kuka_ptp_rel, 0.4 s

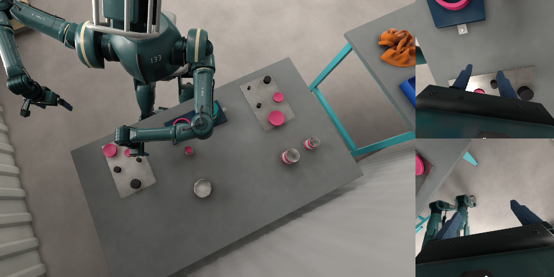R joints 24 120 -24 130 -67 75 -156, 281 -399 168, 0 0 -100, 0 -100 0, 110. L joints 88 9 -92 92 -91 97 0, 412 -1 77, -3 17 -98, 99 13 0, 55. Torso joints 329. Base. Camera 627 298 1146, -25 -2 -97, -8 100 0

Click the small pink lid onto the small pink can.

R: PTP_REL {A1 -0.05, A2 -0.01, A3 0.11, A4 0.03, A5 0.00, A6 0.03, A7 0.08}
L: PTP_REL {A1 -1.71, A2 -17.04, A3 -2.02, A4 -21.44, A5 -1.25, A6 -0.42, A7 -7.24}
